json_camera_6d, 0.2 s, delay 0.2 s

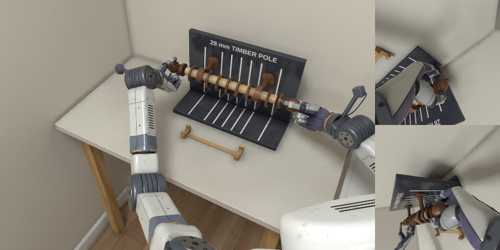R 304 -66 1022, -87 -34 36, 39 -4 92, 29, tips 15 25 124, 24 68 125, 6 69 124, -10 42 57, -22 41 52. L -45 -199 1164, 50 -67 55, -6 -66 -75, 42, tips 15 -18 124, 24 -75 125, 7 -75 125, -10 -42 59, -22 -41 54. Base. Camera 866, -2 -70 -71
{"right": {"position": [0.304, -0.066, 1.022], "rotation": [0.295, -0.940, -0.169, 0.393, -0.041, 0.919], "gripper": 0.029, "thumb": [0.015, 0.025, 0.124], "index": [0.024, 0.068, 0.125], "middle": [0.006, 0.069, 0.124], "ring": [-0.010, 0.042, 0.057], "little": [-0.022, 0.041, 0.052]}, "left": {"position": [-0.045, -0.199, 1.164], "rotation": [-0.866, -0.342, 0.364, -0.055, -0.659, -0.750], "gripper": 0.042, "thumb": [0.015, -0.018, 0.124], "index": [0.024, -0.075, 0.125], "middle": [0.007, -0.075, 0.125], "ring": [-0.010, -0.042, 0.059], "little": [-0.022, -0.041, 0.054]}, "base": [0.000, 0.000, 0.000]}

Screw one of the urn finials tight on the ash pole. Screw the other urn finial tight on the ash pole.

{"right": {"position": [0.302, -0.065, 1.022], "rotation": [0.061, -0.787, -0.614, 0.491, -0.511, 0.705], "gripper": 0.030, "thumb": [0.015, 0.025, 0.124], "index": [0.024, 0.069, 0.125], "middle": [0.006, 0.069, 0.124], "ring": [-0.010, 0.042, 0.059], "little": [-0.022, 0.041, 0.056]}, "left": {"position": [-0.047, -0.202, 1.163], "rotation": [-0.867, -0.339, 0.366, 0.206, -0.911, -0.357], "gripper": 0.042, "thumb": [0.015, -0.018, 0.124], "index": [0.024, -0.075, 0.125], "middle": [0.007, -0.076, 0.125], "ring": [-0.010, -0.042, 0.063], "little": [-0.021, -0.039, 0.057]}, "base": [0.000, 0.000, 0.000]}
